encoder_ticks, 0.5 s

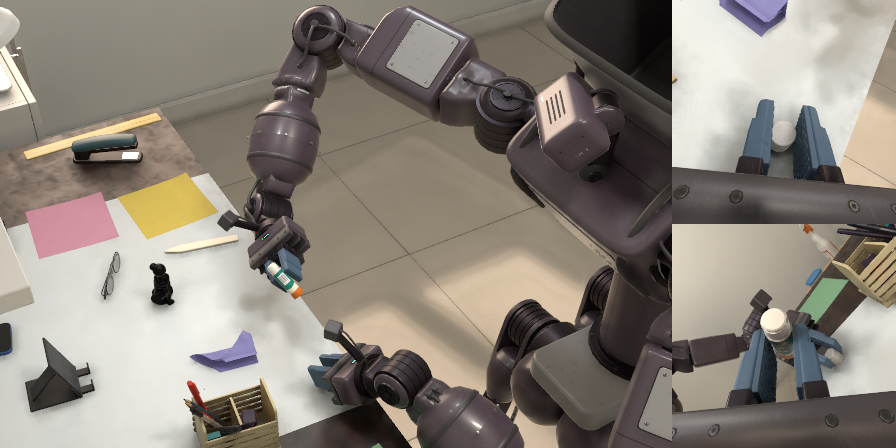R joints 112 93 -106 114 45 46 -108, 673 -219 145, 28 96 4, 72 -19 -67, 17. L joints 69 30 -40 110 -138 50 0, 668 -99 29, 36 -80 -49, -91 -41 -1, 20. Torso joints 75. Camera 1140 818 1198, -37 -68 -64, -88 48 -1
3317,3106,838,3340,2563,2571,816,17,2832,2390,1589,3298,475,2618,2053,20,75

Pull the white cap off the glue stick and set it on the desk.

3300,3115,826,3373,2744,2648,841,9,2833,2390,1589,3298,475,2624,2056,40,74
